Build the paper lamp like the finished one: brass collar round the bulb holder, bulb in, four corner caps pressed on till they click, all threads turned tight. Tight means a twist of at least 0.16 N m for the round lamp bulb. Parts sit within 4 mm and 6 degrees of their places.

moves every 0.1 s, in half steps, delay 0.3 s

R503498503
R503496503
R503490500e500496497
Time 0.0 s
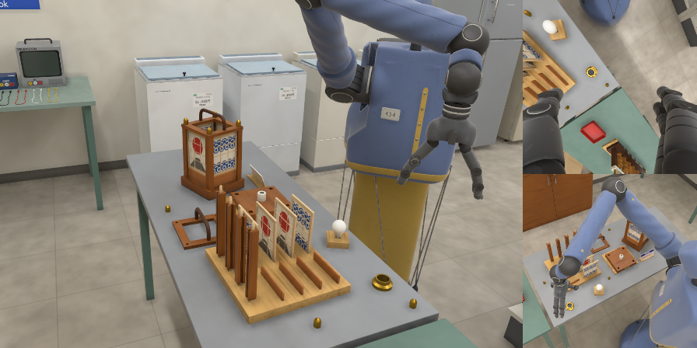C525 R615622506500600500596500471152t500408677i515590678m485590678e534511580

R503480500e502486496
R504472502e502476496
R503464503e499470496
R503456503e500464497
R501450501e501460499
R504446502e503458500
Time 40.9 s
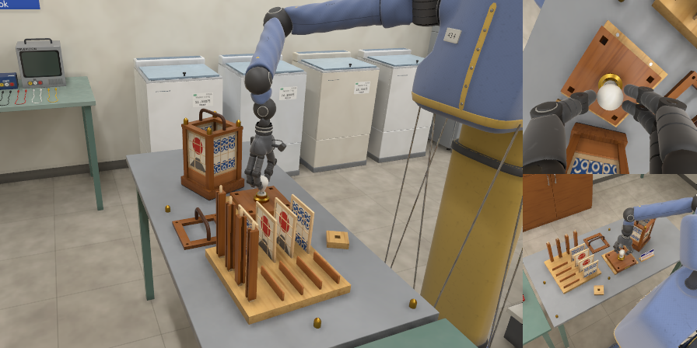C525 R505676617501600500453500412045t500466677i515533678m485533678e519551716

R502496498500400502500e496488496
R500496498500400500500
R500496498500400500500e494482492
R500498498500400500500
R502496498500400502500
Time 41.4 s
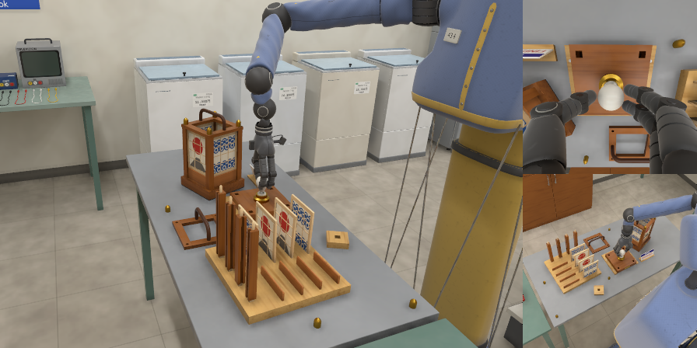C525 R505676617500600500542500409045t500466677i515533678m485533678e517547715

R504498500500400502500e496486494
R502496498500400500500
R502496496500400500500
R502498496500400500500e494484490
R504496498500400502500
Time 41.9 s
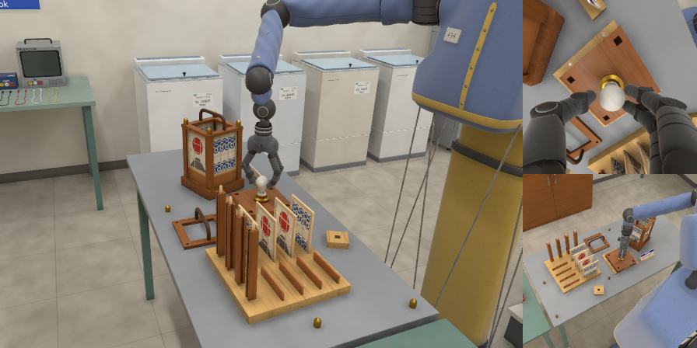C525 R504676617500600501598500478045t500466677i515533679m485533678e516543713

R504496498500400502500
R504496498500400500500e496484494
R502496498500400500500
R504498498500400500500e494480488
R506498498500400500500
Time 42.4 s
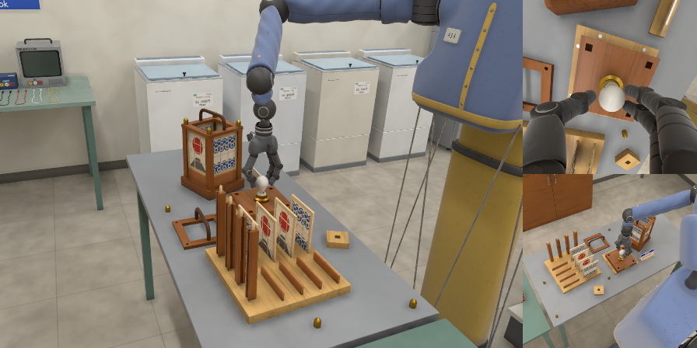C525 R505676616500600501577500564045t500466677i515533679m485533678e515538710

R504496498500404500500
R504496500500420500500
R504496500500442500500t500505500i500494500m500495500e498490496
R504498500500470500500
R502496498500490502500t500505500i500494500m500495500
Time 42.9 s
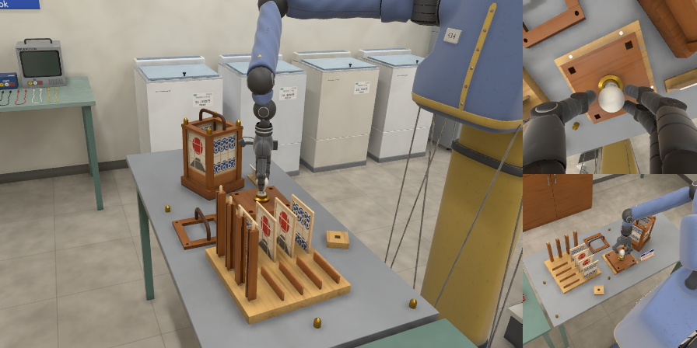C525 R505676616500600501498499600045t500466677i515533678m485533678e513533707

Rt500501499i500498499m500499499
R502498498500500500500t500507498i500495498m500495499
Rt500512496i500491497m500491497
R502496498500508500500t500514496i500489497m500489497
R502496500500530500500m500489497
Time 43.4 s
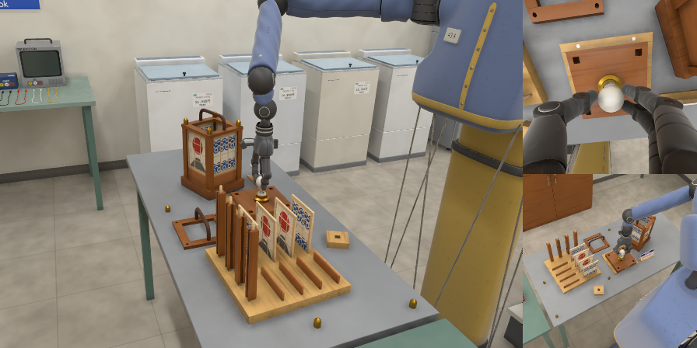C525 R505676616500600501478499598038t500469677i515529678m485530678e513531706

R502496500500556500500e504512510
R502496500500578500500m500489497
R502496498500592500500
R500496498500598500500e504518508
R502496500500598500500
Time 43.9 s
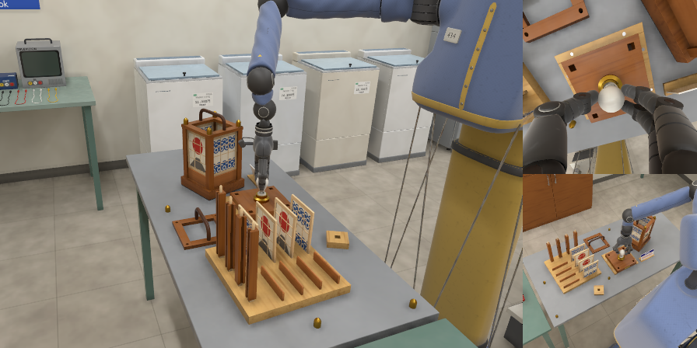C525 R505676616500600501506499600036t500471676i515528678m485530678e513533707

R502496498500598500500
R502496498500598500500
R502496498500598500500e506518510
R502496498500598500500
R502496498500598500500
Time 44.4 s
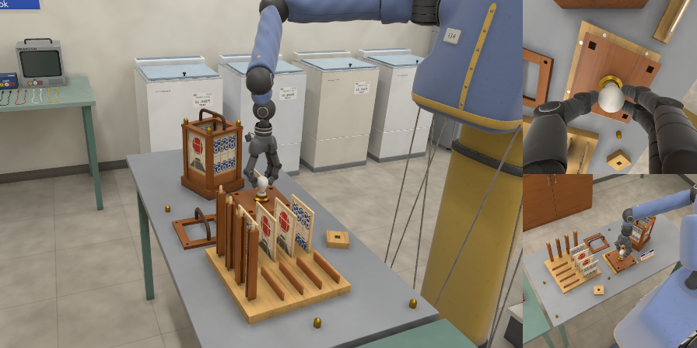C525 R505677616501600500581499558036t500471676i515528678m485530678e514538710

R502496498500598500500e506520508
R500496498500600500500
R500496498500600500500
R500496498500598500500e504514504
R500496498500598500500
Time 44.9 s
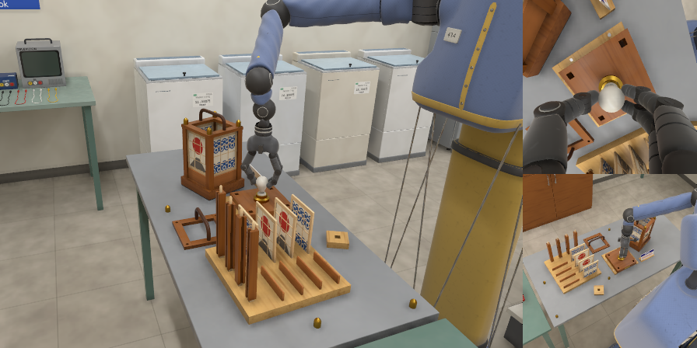C525 R505677617501600501596499473036t500471676i515528678m485530678e516543712

R500496496500598500500
R500496496500598500500
R500496496500598500500e504512504
R500496496500598502500
R500496496500598502500
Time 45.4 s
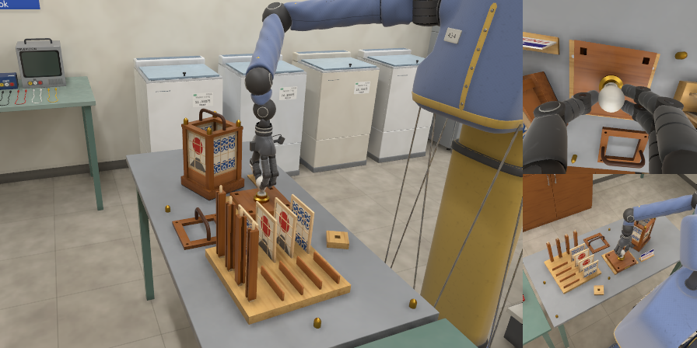C525 R505677617501600500538500408036t500471676i515528678m485530678e517547714

R500496496500598500500
R498496498500600500500e506514508
R498496498500598500500
R500496498500594500500
R500496498500580502500e504508504
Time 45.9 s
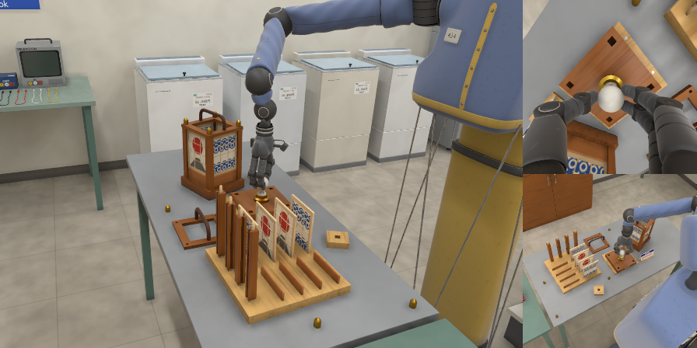C525 R506677617501600500451501413036t500470676i515527678m485529678e519551716

R500496500500560502500
R500494500500532500500
hold
R500496500
R500496500500500502500
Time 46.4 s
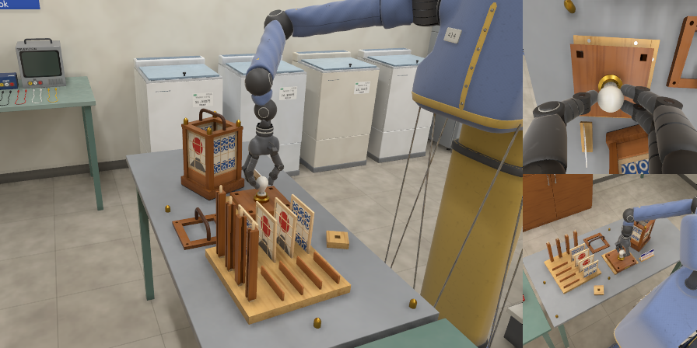C525 R506677616501600500406501465036t500470676i515527678m485529678e519554716

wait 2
R502498500500500500500
hold
R502496500
hold
R502496500500500500500
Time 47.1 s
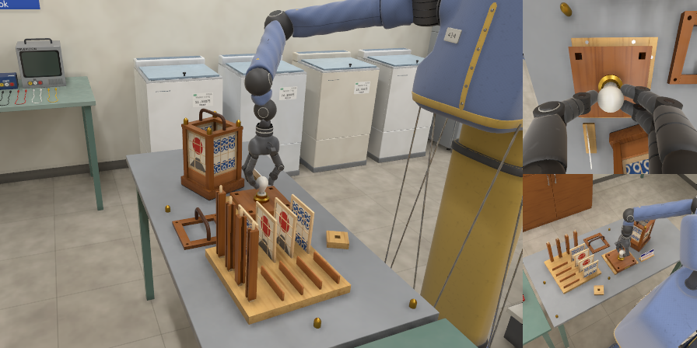C525 R506677616501600500405501468036t500470676i515527678m485529678e520554716

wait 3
Rt500512496i500492497m500492498
Rt500505499i500497499m500497499
Rt500499500i500501500m500501500
Rt500498500i500502500m500502500
Rt500497500i500503500m500503500
R504498498
R504498498i500502500m500501500
Ri500503500
R502496500500498500500m500501500
R502496500500478502500
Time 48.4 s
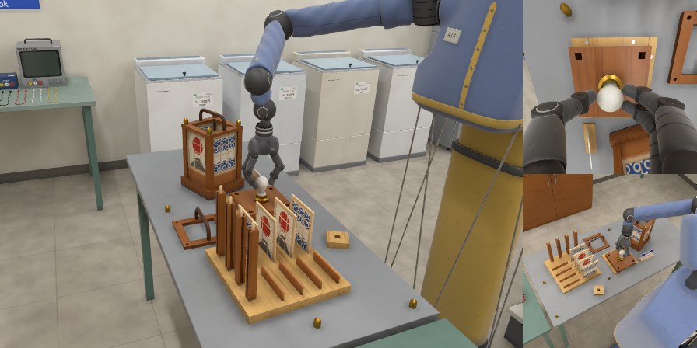C525 R506677616501600500405501468043t500466677i515530678m485532678e520554716

R500496502500452502500
R500496502500428502500
R500496500500412502500e496486498
R502496500500404500500
R502496500500402500500
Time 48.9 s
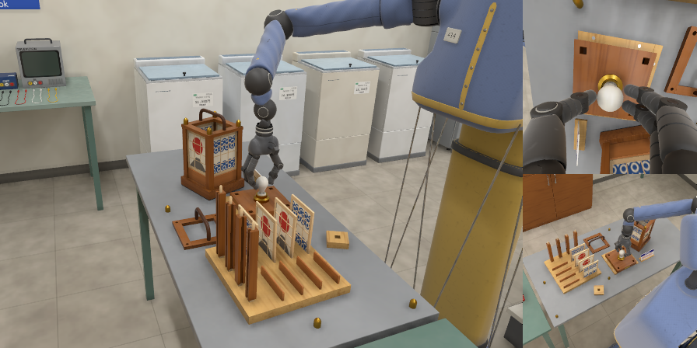C525 R505677617501600500416501446045t500466677i515533678m485533678e520554717

R502498500500402500500e496488496
R502496500500402502500
R500496498500402502500e494482494
R502498498500402500500
R500496498500402500500
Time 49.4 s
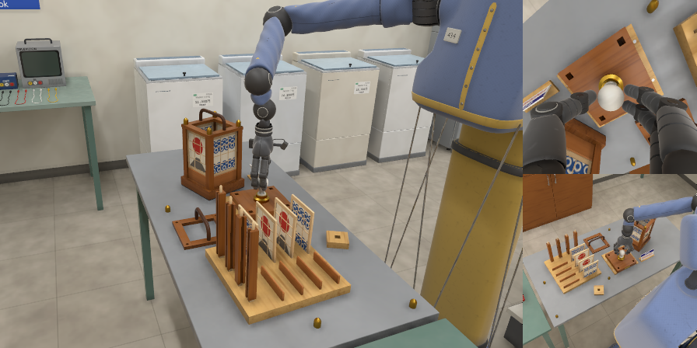C525 R505677617501600500487500401045t500466677i515533678m485533678e519550716

R500496498500402500500e494484492
R502496498500402502500
R502496498500402502500
R504498498500402500500e494484490
R502498498500402500500
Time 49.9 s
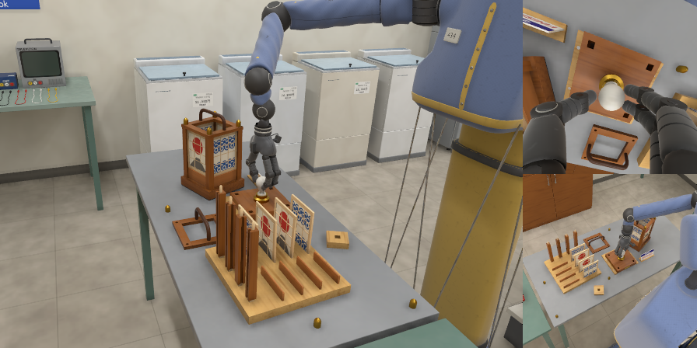C525 R504677617501600500570500429045t500466677i515533678m485533678e517546714

R500496496500402502500
R502496498500402502500
R504496498500402500500e494482490
R504496498500404500500
R504498498500402502500
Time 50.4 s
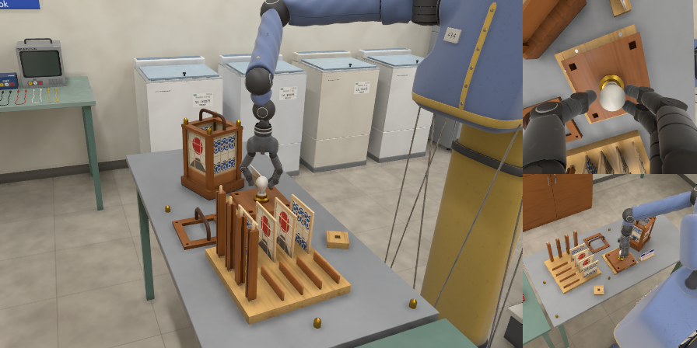C525 R504677616500600500599500510045t500466677i515533678m485533678e515541712

R504496498500402502500e496486492
R504496498500402500500
R504496496500402500500e494482486
R504498498500404500500
R504498500500414500500
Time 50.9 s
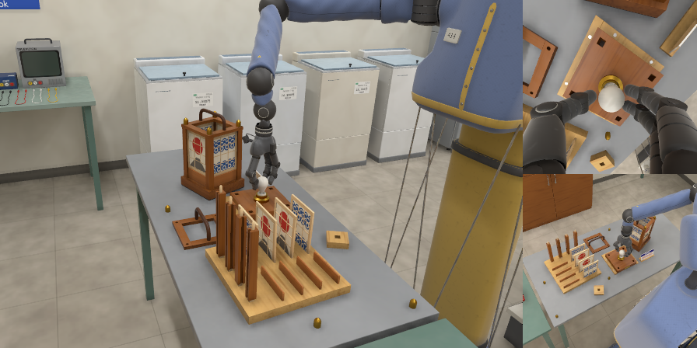C525 R505677616500600501554500584045t500466677i515533678m485533678e514537709

R504496500500430500500t500503500i500497500m500498500e498488498
R504496500500456500500t500505500i500495500m500496500
Rt500505500i500495500m500496500
Rt500505500i500495500m500501500
R502498498500500502500t500502500i500499500m500499500
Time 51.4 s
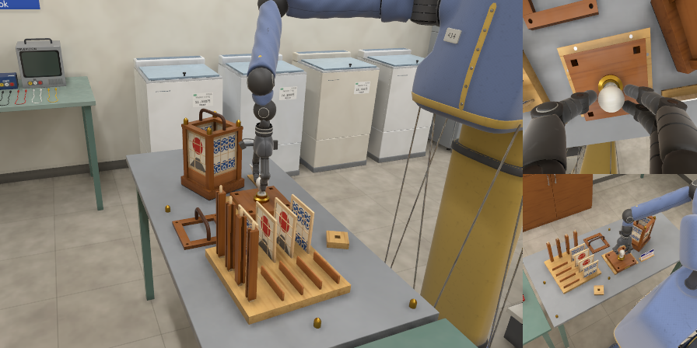C525 R505677616500600500481500598042t500467677i515532678m485532678e513532707

Rt500507498i500495499m500494499
R504498500500500500500t500512496i500491497m500490498
hold
R502496500500502500500t500513496i500490497m500489497
R502496500500520500500
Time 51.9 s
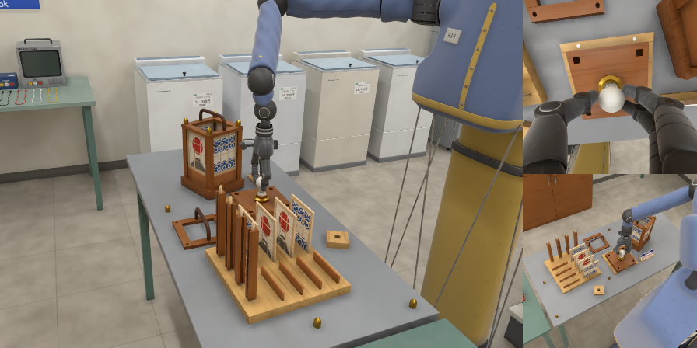C525 R505677616500600500478500597037t500470677i515529678m485531678e513532706

R502496500500546500500e502510502
R502496500500570500500t500513496
R502496498500588500500t500514495i500489497m500489497
R502496500500596500500e506522512
R502496500500598500500
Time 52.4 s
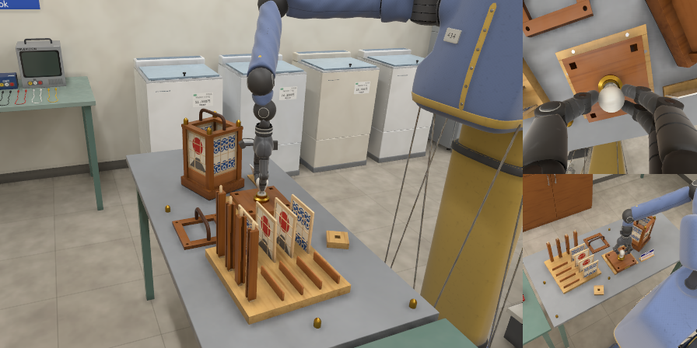C525 R505677616500600500508500600036t500471677i515528678m485530678e513533707

R502496498500598500500
R502496498500598500500e504516506
R502496498500598500500
R502496498500598500500
R502496498500598500500
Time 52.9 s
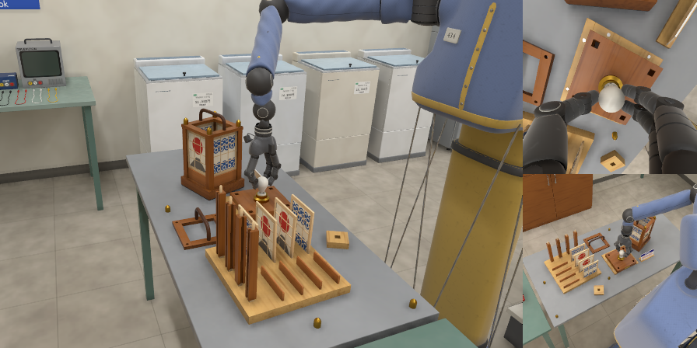C525 R505677616500600500577499564035t500471676i515528678m485530678e514538710

R502496498500600500500e506518508
R502496498500598500500
R502496496500598500500
R502496496500598500500e506520508
R500496496500598500500
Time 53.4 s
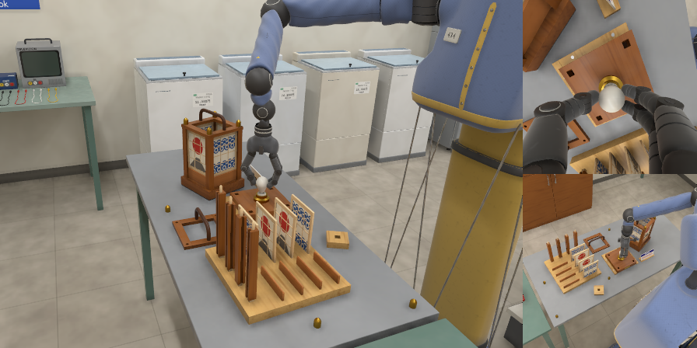C525 R505677617501600501598499479035t500471676i515528678m485530678e516542712

R500496496500598500500e504512506
R500496496500598502500
R500496496500598502500
R500496496500598500500
R500496496500600500500e506514508
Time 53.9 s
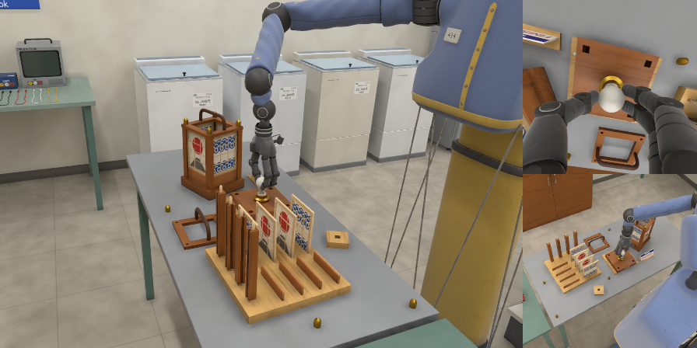C525 R505677617501600501545500411035t500471676i515528678m485530678e517547714

R498496496500598500500
R498496496500598500500
R498494496500598500500e506514508
R500496498500598502500
R498496498500588502500
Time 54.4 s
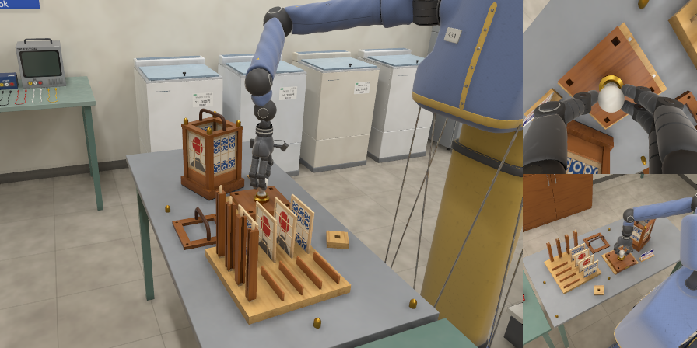C525 R506678617501600500458501409035t500470676i515528678m485529677e519551715

R498494498500572500500e504508504
R500494498500544500500
hold
R500494500
hold
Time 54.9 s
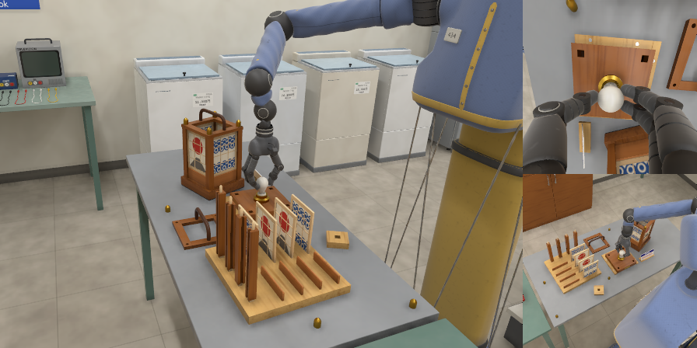C525 R506678616501600500407501463036t500470676i515527678m485529677e520555716

R502496500500500500500
hold
hold
hold
R502496500500500500500
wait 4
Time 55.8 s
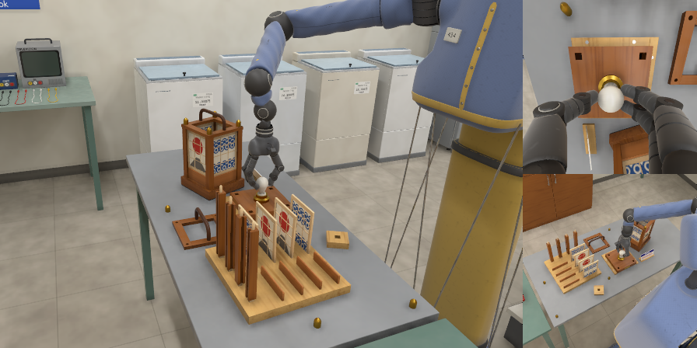C525 R506678616501600500406501467037t500469677i515528678m485529678e520555717

Rt500508498i500495499m500495499
Rt500501500i500499500m500499500
Rt500499500i500501500m500501500
Rt500498500i500503500m500503500
Rt500498500
R504498498
Rm500500499
Ri500502500m500499500
R502496500500488502500t500499500m500500501
R500494500500464502500i500502500m500501501
R500494502500438502500
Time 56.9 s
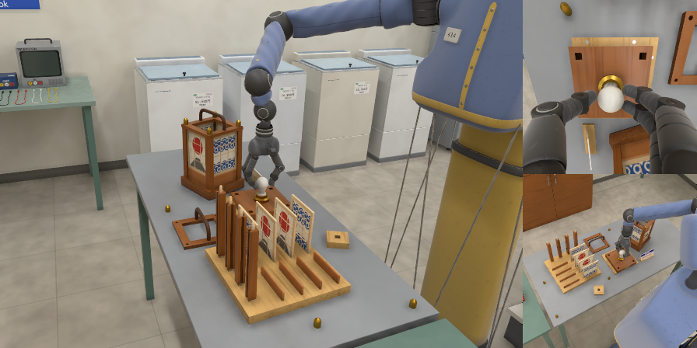C525 R506678616501600500406501467042t500467677i515531678m485532677e520555717

R500496500500418500500e496488498
R502498500500406500500
R500496500500402502500
R500496500500402502500e496484498
R500496500500404500500
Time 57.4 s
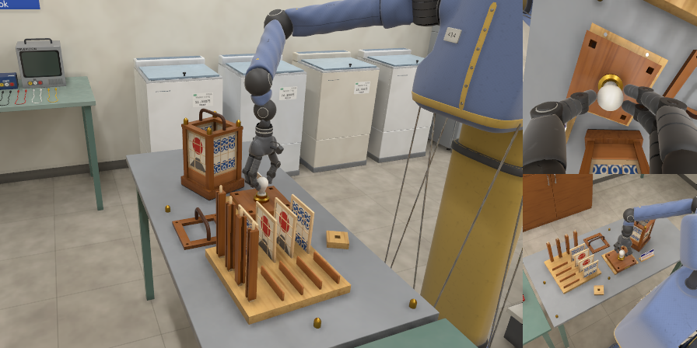C525 R505677617501600500433501426044t500466677i515533678m485532678e519553716

R502498500500402500500
R502498498500402500500e494484494
R502498498500402502500
R500496498500402502500
R502496498500402500500e494484492
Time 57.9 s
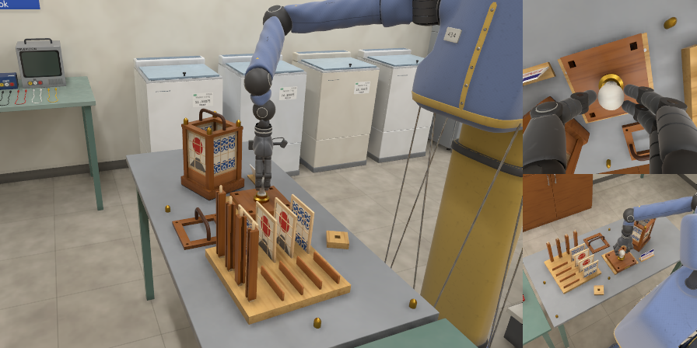C525 R505677617501600500516500401044t500466677i515533678m485532678e518550715

R502496498500402500500
R502496498500402502500
R502498498500402502500
R502498498500402500500e494484490
R502496498500402500500
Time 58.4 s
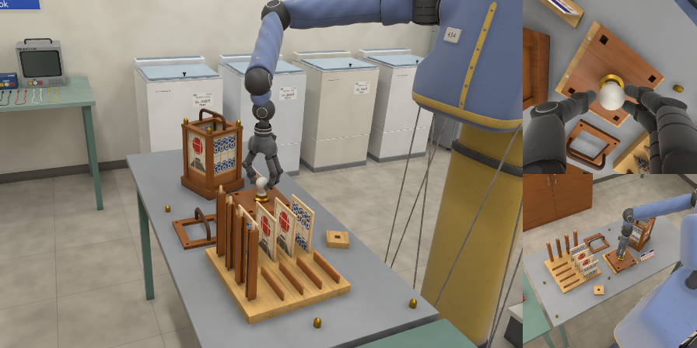C525 R504677617501600500587500451044t500466677i515533678m485532678e517545713

R502496496500402502500
R504498498500404502500e494482490
R504496498500402500500
R504496498500400500500
R504496498500398502500
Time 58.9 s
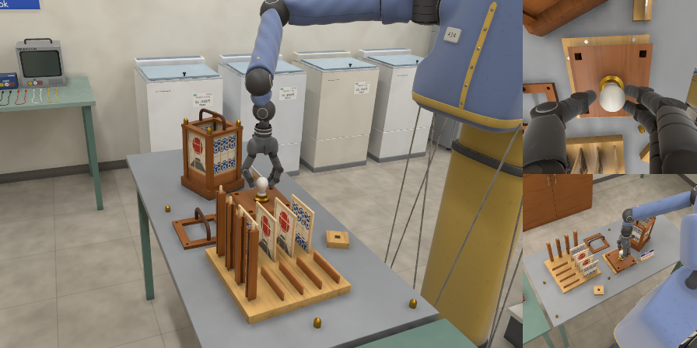C525 R504678616500600501593500538045t500466677i515533678m485533678e515541711

R504496496500398502500e494478490
R506498498500398500500
R504496498500408500500
R504496500500424500500t500501500i500499500m500499500
R504496500500452500500t500505500i500495500m500495500
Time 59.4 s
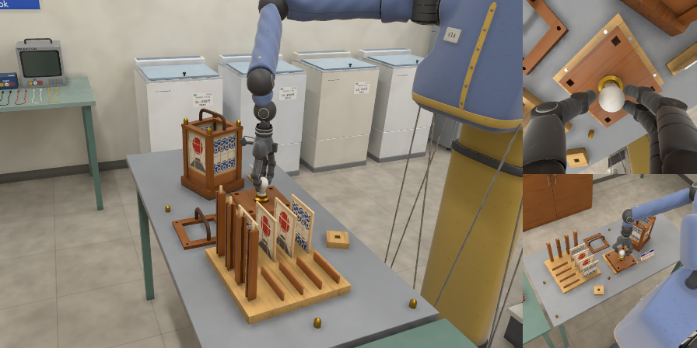C525 R505677616500600500526500597045t500466677i515533678m485533678e514535708

R504498500500480500500
Rt500505500i500495500m500499500
R502496498500500500500t500501499i500499499m500498499
Rt500507498i500495499m500494499
Rt500511496i500492497m500490497
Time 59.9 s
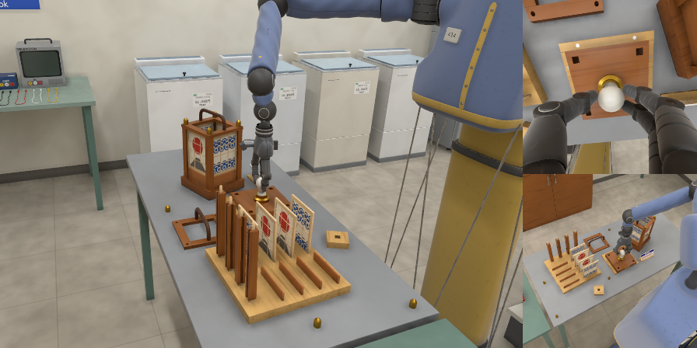C525 R505677616500600500478500598039t500469677i515530678m485531678e513533707

R502496498500514502500t500512496i500491497m500490497
R502496498500538502500i500491497m500489497e502506506
R500496500500564500500i500491498
R500496500500584500500t500512497
R500496500500596500500t500513496i500490497m500488497e506522512
R500496500500600500500
R500496500500602500500e504516506
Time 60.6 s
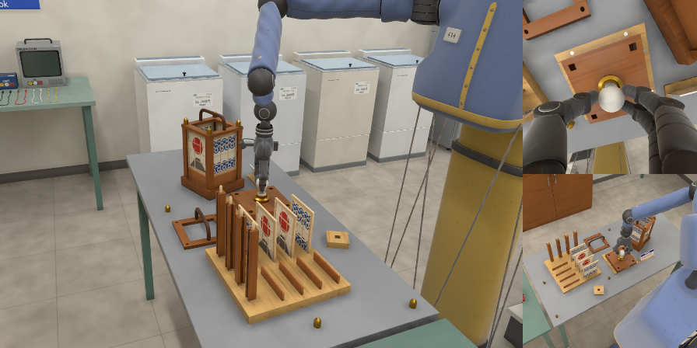C525 R505678616500600500504500600036t500471676i515529678m485530678e513534707

R500496500500602500500
R500496498500600500500
R502496500500600500500
R502496500500600500500e506518508
R502496498500600500500
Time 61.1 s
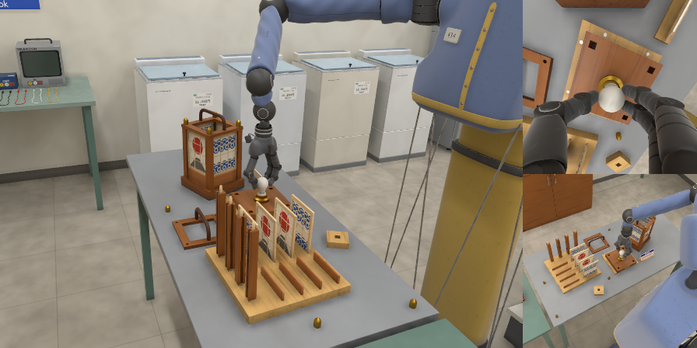C525 R505678616500600501581499559036t500471676i515529678m485530678e515539710

R502496498500600500500
R502496498500602500500
R502496498500600500500e506518508
R502496498500600500500
R502496498500600500500e504512504
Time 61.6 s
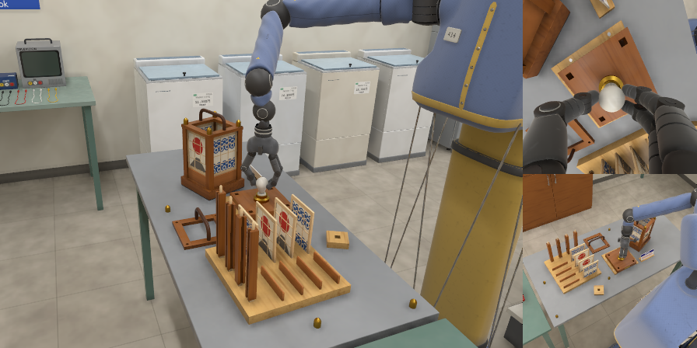C525 R505678617501600501596500472036t500471676i515529678m485530678e516544713

R502496498500600500500
R502496496500600500500
R500496496500600500500
R500496496500602500500e506516506
R500496496500602500500
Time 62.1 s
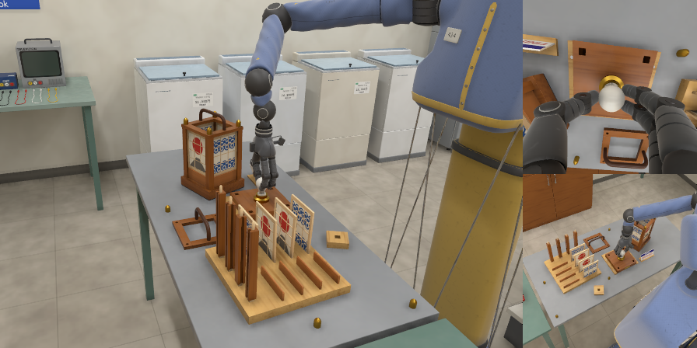C525 R505678617501600501535500407036t500471676i515529678m485530678e518548714

R500496496500600500500
R500496498500592500500e506512508
R500496498500584502500
R500496498500570502500
R500496498500554500500
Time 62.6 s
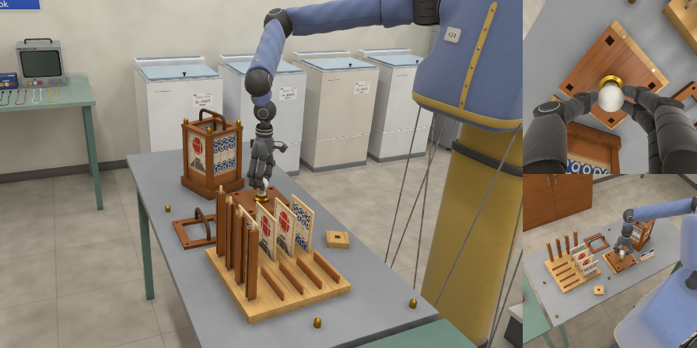C525 R506678617501600500447501415036t500470676i515528677m485529678e519553716

R500496498500540500500
R500496498500532502500
R500496498500522502500
hold
hold
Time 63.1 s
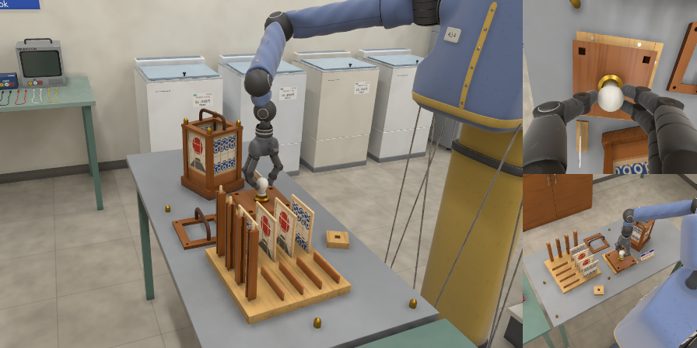C525 R506678617501600500409501458036t500470676i515528677m485528678e520556716

R502496500500500500500
hold
hold
hold
hold
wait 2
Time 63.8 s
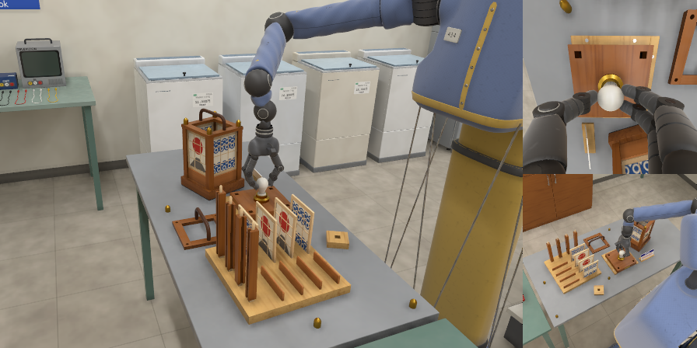C525 R506678617501600500406501466036t500470676i515528677m485527678e520556717

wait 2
Rt500510498i500494499m500494499
Rt500502500i500499500m500499500
Rt500499500i500501500m500501500
Rt500498500i500502500m500502500
Rt500497500i500503500m500504500
Rt500496500i500505500m500506500
hold
Ri500503500
hold
Ri500501500m500501500
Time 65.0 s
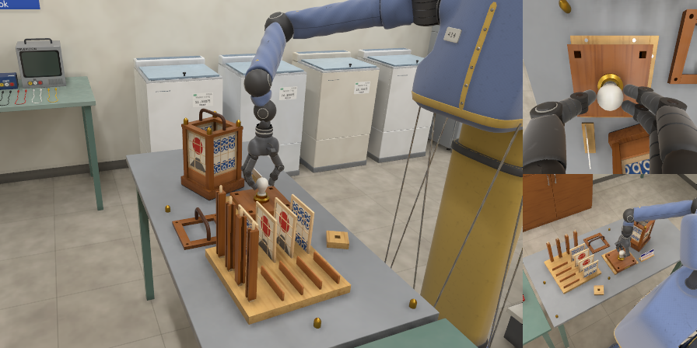C525 R505678617501600500406501467046t500464677i515533678m485533678e520556717

R504492498t500506500i500495500m500495500
R504472498i500495500
R502448496e498476510
R502428496t500504499i500498500m500497500e490444506
R500424492502492500500t500501500m500499500e480418490
R492438472504472502500e473430460
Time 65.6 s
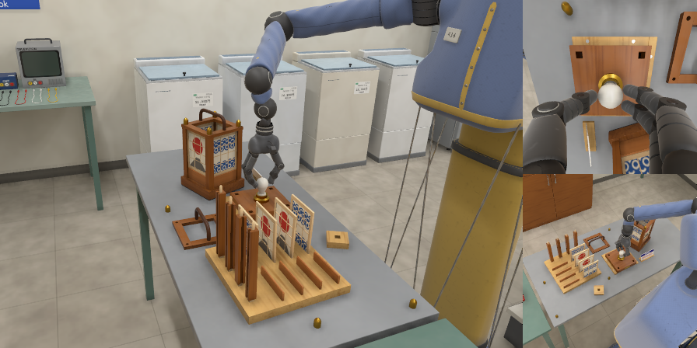C525 R506675617501600500406501467040t500468677i515531678m485531678e520555717

R487458454508454504500t500499500e471458441
R483468442510440506500e471476427
R479468434510428508500e471474417
R477468428510420510500
R479470426510416512500
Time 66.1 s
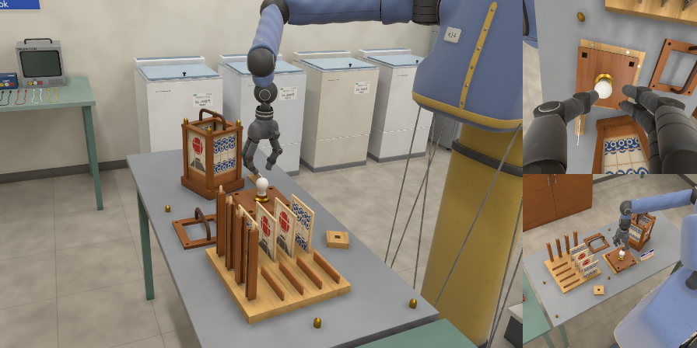C525 R503660610498600503416500445037t500469677i515530678m485529678e515540711

R479470424506416512500
R477468424504418514500e489478450
R479470426502418514500e493478460
R479470428500416516500e494476480
R477470428498416516500
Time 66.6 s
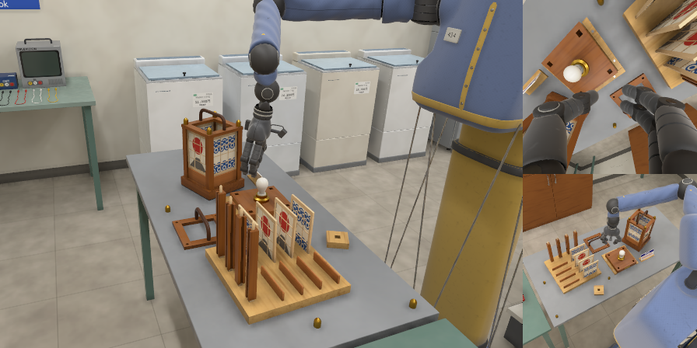C525 R496652591486599504475500403038t500469677i515530678m485529678e509534691

R477470428496416514500
R475466426492416512500e502488516
R475470428490416512500e504494522
R473470430488416510500
R475472430488416508500e502500516
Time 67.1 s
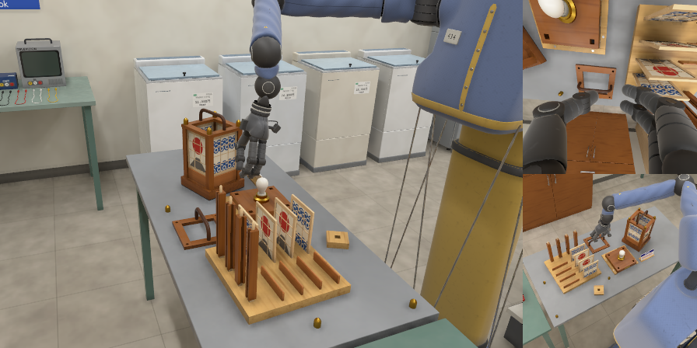C525 R489645571476596488550501413038t500469677i515530678m485529678e507528684

R471470427486418508500e500492504
R471470425484416506500e496494488
R471470427484416502500
R471470427484418500500
R473474434486424500500
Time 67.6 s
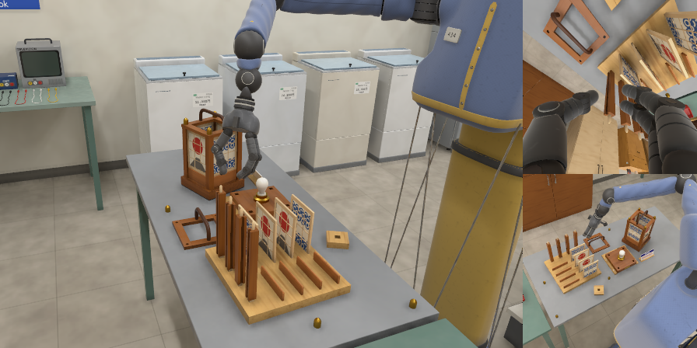C525 R482638551489593464596501471038t500469677i515530678m485529678e507524685

R477478442488436500500
R485488456492454500500
R494508476496474500500
R500516492498490500500
hold
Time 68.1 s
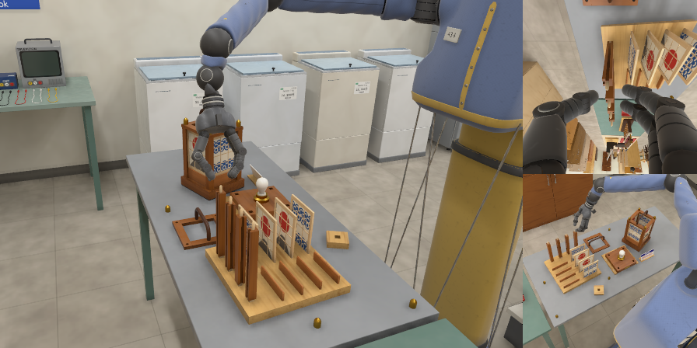C525 R475632534518588455593500537038t500469677i515529678m485529678e506522670

R502500502
hold
hold
hold
hold
